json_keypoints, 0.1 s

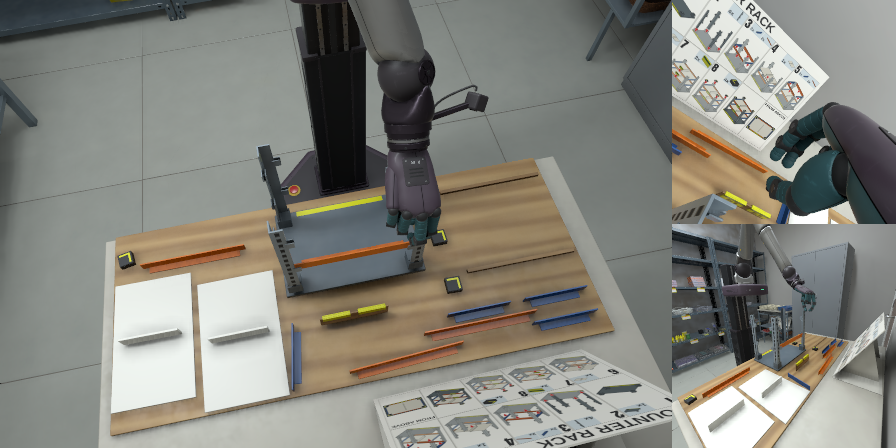R 594 18 305, 9 -9 -99, 100 -2 9, 14, tips 15 32 124, 24 61 125, 7 62 125, -10 40 66, -21 39 59. Base. Camera 931 -137 992, -47 4 -88, 19 98 -5
{"arm": {"points": [583.0, 28.6, 423.9, 576.6, 18.2, 303.3, 610.9, 17.4, 306.4], "thumb": [15.2, 32.1, 124.1], "index": [23.7, 61.3, 125.5], "middle": [6.8, 61.8, 125.2], "ring": [-9.8, 40.5, 65.8], "little": [-20.9, 39.4, 59.3]}, "base": [0.0, 0.0, 0.000]}

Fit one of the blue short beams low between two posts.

{"arm": {"points": [598.1, 67.7, 426.6, 593.9, 53.3, 306.2, 628.6, 52.9, 310.1], "thumb": [15.2, 32.2, 124.1], "index": [23.7, 61.2, 125.5], "middle": [6.8, 62.5, 124.5], "ring": [-9.9, 40.5, 65.8], "little": [-21.4, 39.3, 58.8]}}
